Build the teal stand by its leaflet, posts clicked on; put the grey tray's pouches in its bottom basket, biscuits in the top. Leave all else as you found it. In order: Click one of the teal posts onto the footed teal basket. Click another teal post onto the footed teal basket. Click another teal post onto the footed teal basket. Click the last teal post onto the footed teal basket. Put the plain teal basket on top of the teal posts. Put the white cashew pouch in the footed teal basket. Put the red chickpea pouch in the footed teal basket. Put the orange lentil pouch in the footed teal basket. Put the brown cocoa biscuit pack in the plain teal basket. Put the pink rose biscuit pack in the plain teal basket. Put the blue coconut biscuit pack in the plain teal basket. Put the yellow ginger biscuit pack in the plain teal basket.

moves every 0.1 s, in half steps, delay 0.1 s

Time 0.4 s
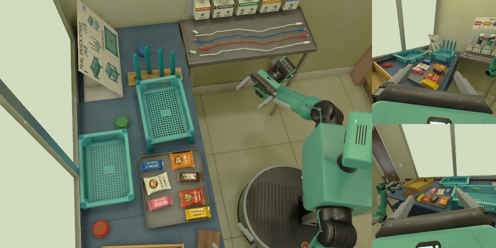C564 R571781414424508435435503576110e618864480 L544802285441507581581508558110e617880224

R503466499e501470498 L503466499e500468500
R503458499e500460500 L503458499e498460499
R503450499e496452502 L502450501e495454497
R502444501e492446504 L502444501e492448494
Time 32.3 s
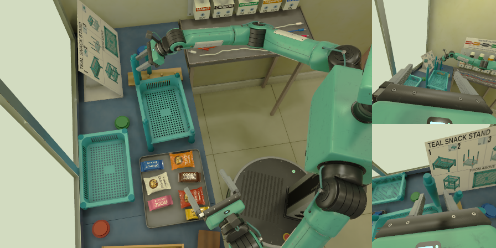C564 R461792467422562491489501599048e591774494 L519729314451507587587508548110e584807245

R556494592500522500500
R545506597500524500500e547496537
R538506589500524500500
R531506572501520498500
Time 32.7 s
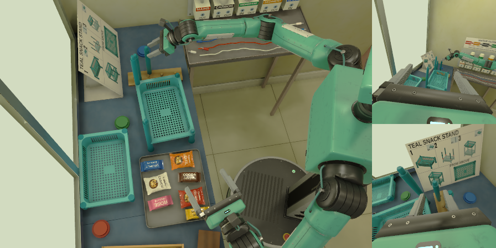C564 R469793484422562502504501600048e602774502 L519729315451507587587508548110e584807245

R523504547501512498500
R513500523500506500500
hold
hold
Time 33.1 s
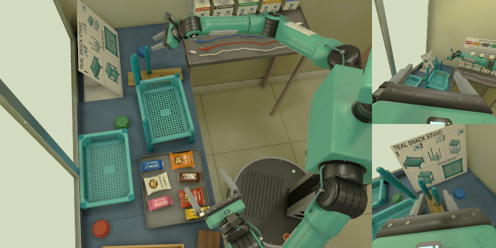C564 R472794491422562507509500600048e605774504 L519730315451507587587508548110e584807245

R501498498
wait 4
R502498497
hold
hold
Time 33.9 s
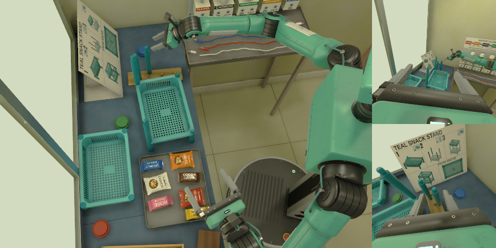C564 R472794490422562507509500600048e605774504 L519730315451507587587508548110e584807245

hold
R494518501
R484542501
R474568502502500501500
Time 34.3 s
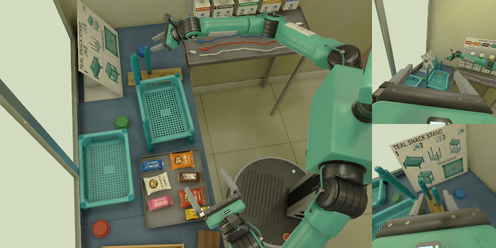C564 R470798491422562507509500600048e604775503 L519729315451507587587508548110e584807245

R469578503
R467580502
R472570502
R479556502
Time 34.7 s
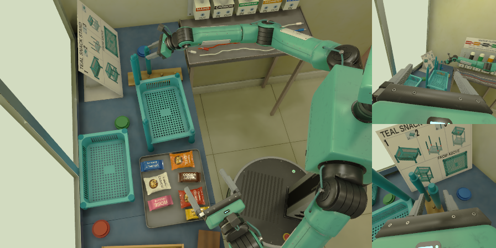C564 R463814491422562507509500600048e599781496 L519730315451507587587508548110e584807245

R484540501
R493520500
hold
R502498501
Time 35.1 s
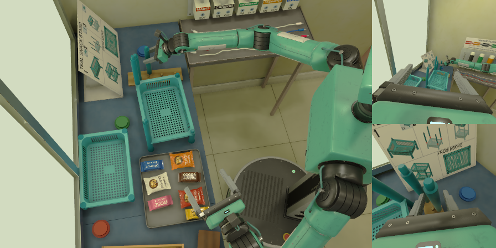C564 R461820491422562508509500600048e597782493 L519730315451507587587508548110e584807245

R502496501500502500460
R503496499500500500460
R501496498500500500460
R503498499500500500476
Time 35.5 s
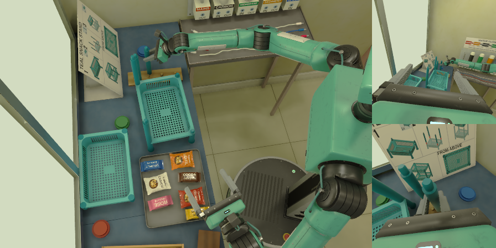C564 R460820491422562508510500600023e597782493 L519730315451507587587508548110e584807245

hold
hold
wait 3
R503478499
R503456499
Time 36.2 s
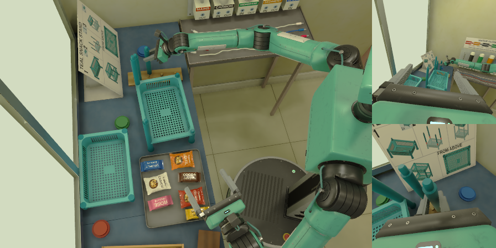C564 R461820491422562508510500600023e597782494 L519730315451507587587508548110e584807245

R502432501
R503418499
R506404495500498500500
R512396482500494500500
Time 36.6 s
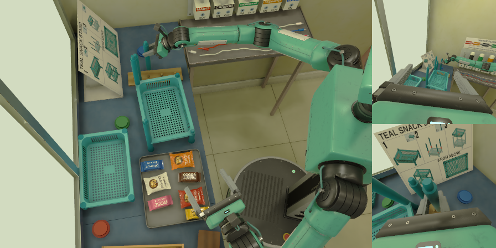C564 R461805491422562508510500600023e596776497 L519730315451507587587508548110e584807245

R529418454500484500500e510470524
R545448427500474500500
R556474408500468500500
R562488399500466500500
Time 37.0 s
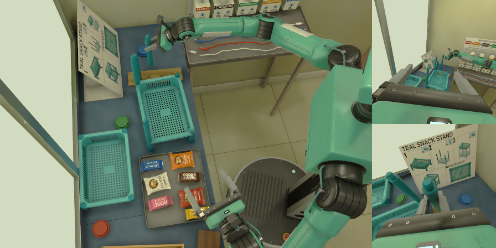C564 R467791480422562498497499600023e601772502 L519730315451507587587508548110e584807245

R563496398500464500500
R563496398500464500500
R563496398498464499500
R563496398498464499500
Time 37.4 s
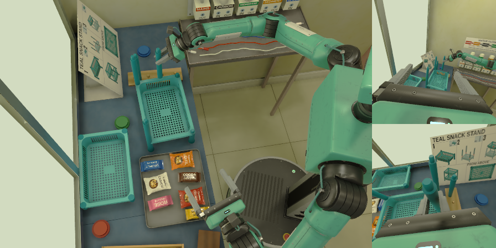C564 R479789459424562479472499596023e606774505 L519730315451507587587508548110e584807245

R565498399500464500500
R565496399499464502500
R565496399497464501500
R565496399498464499500
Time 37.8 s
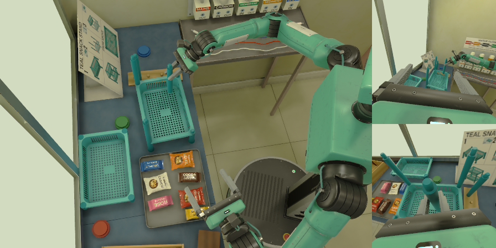C564 R492789438432562460449499586023e609775505 L519730315451507587587508548110e584807245

R565496399500464500500
R565496402500464500500e487502491
R565494406500466500500
R558494416500470500500
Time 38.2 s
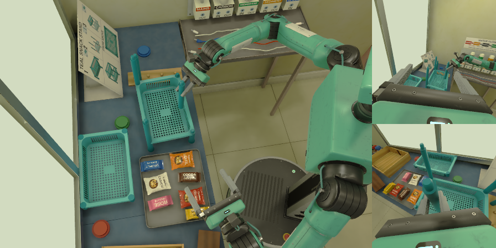C564 R505788417445562444429500570023e607776504 L519730314451507587587508548110e584807245

R544496436500476500500
R531496456500484500500
R518496478498492499500
R508498491498496499500
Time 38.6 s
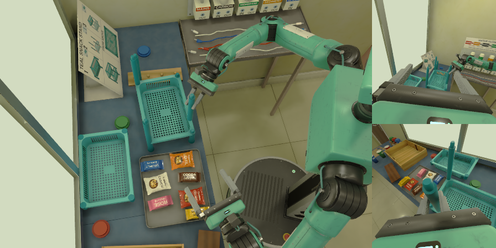C564 R514787405454562436419500559023e604777502 L519730314451507587587508548110e584807245

hold
hold
hold
R506500485
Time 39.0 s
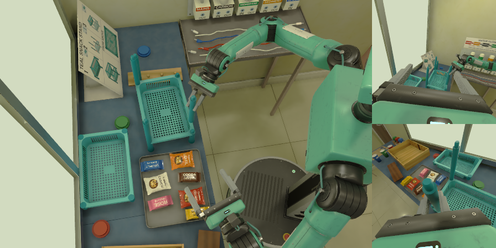C564 R514787404455562436419501558023e604777502 L519730314451507587587508548110e584807245

R510504468
R515510454
R513516456
R510522471
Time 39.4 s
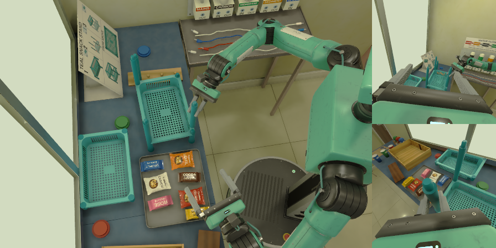C564 R516790396455562436419500558023e601780498 L519730314451507587587508548110e584807245

R505528489
R503528499
R503522502
R503512502
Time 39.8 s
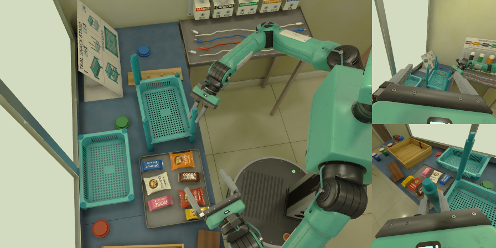C564 R516795395454562436419500558023e602782497 L519730315451507587587508548110e584807245

hold
hold
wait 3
R503496502
hold
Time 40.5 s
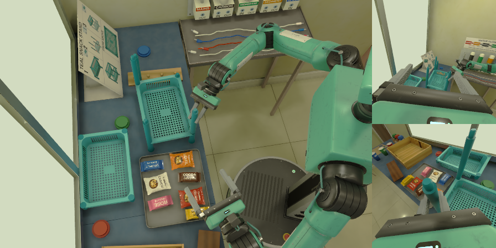C564 R516796395455562436419500558023e602783497 L519730314451507587587508548110e584807245

hold
hold
R502510501
R502522501
R503530499
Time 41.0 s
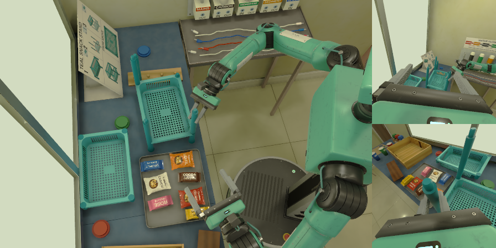C564 R516798395455562436418500558023e603784497 L519730314451507587587508548110e584807245

R503532502
R502544501
R503552499
R503554499
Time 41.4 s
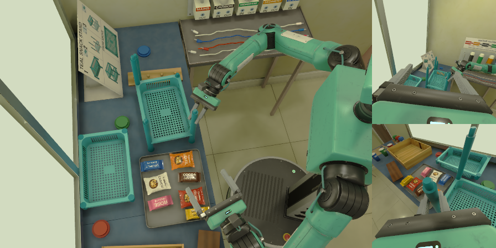C564 R516798395453559434419499558023e604785497 L520729314451507587587508548110e584807245

R503552499
R504536501
R504520501
R504506501
